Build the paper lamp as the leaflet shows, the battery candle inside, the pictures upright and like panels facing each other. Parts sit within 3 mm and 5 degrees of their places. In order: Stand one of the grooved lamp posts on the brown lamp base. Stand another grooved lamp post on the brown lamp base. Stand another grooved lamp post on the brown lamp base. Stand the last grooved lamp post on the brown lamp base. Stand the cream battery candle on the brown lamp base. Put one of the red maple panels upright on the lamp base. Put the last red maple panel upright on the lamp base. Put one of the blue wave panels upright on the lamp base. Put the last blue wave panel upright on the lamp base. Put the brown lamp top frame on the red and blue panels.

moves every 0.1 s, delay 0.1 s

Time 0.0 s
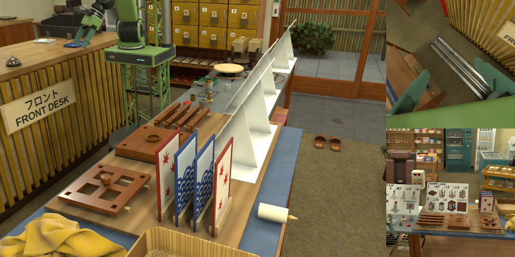C526 R369585636453579461440504580104e400433717

hold
B502500502
B506500506
B512500512
B518500518
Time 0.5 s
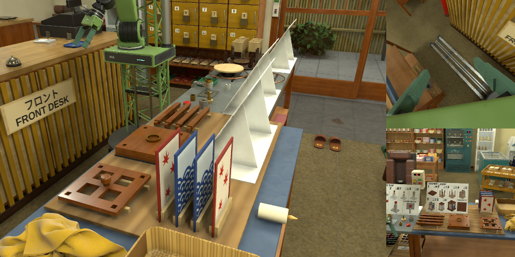C526 R370584634454579461439504579104e401433716

B524500525
B530499531
B536498536
B541497540
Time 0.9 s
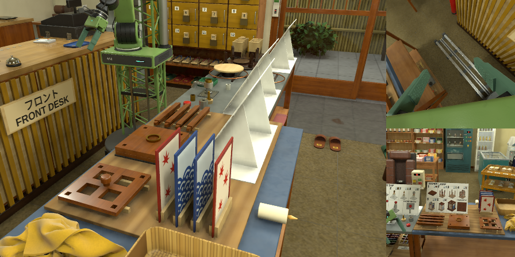C526 R380584621457579457432504574104e403433706

B546495545
B551493550
B556491553
B560488556
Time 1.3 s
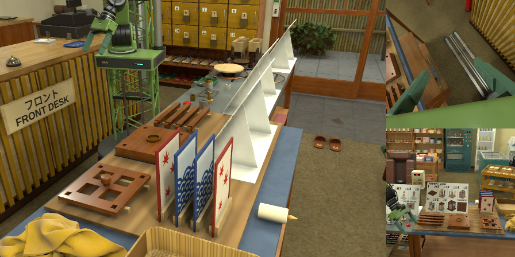C526 R396584600464579451423503563104e407433688

B562484559
B564480562
B565477564
B566473565
